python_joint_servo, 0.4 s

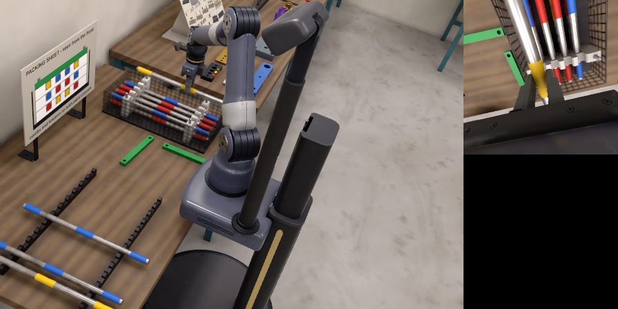R joints 45 31 90 1 59 -47, 369 -307 1030, 0 1 -100, 2 -100 -1, 19. Torso joints 573. Base. Camera -186 1260 2137, 16 -75 -64, -91 -36 21
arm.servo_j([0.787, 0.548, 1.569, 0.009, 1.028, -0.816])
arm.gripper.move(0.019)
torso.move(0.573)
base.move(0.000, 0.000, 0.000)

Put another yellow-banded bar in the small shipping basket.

arm.servo_j([0.825, 0.577, 1.515, 0.006, 1.050, -0.849])
arm.gripper.move(0.000)
